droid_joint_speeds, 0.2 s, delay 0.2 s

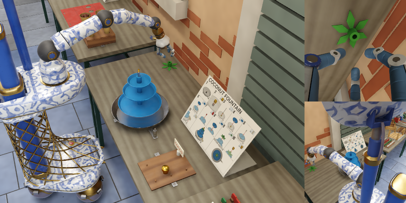R joints -8 68 -3 47 -3 43 14, 782 62 851, 37 -4 -93, 93 -8 37, 40, tips 0 -28 147, 24 14 147, -24 14 146. Torso joints 541. Base. Camera -58 -1560 2046, 31 69 -66, 91 -41 0

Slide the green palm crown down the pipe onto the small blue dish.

[0.00, 0.05, 0.00, -0.10, 0.00, 0.04, 0.00, 0.72, 0.000, 0.000, 0.000, 0.000, 0.000, 0.000, 0.000, 0.000, 0.000, 0.000, 0.000, 0.000, 0.00]
